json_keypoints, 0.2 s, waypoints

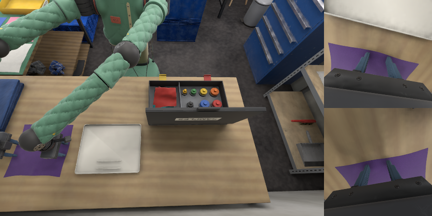R 963 -483 19, 0 0 -100, -100 1 0, 48. L 965 -251 17, 0 0 -100, 100 0 0, 47. Base. Camera 1109 208 825, -42 5 -91, 2 100 4
{"right": {"points": [962.8, -482.8, 138.6, 996.9, -483.2, 18.7, 929.2, -482.5, 18.5]}, "left": {"points": [964.9, -251.3, 136.7, 998.3, -251.2, 16.6, 931.1, -251.0, 16.7]}, "base": [0.0, 0.0, 0.000]}

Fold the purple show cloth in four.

{"right": {"points": [962.1, -483.3, 134.4, 996.3, -483.5, 14.5, 928.5, -482.9, 14.3]}, "left": {"points": [965.0, -251.1, 132.6, 998.4, -251.0, 12.6, 931.2, -250.8, 12.7]}, "base": [0.0, 0.1, 0.000]}
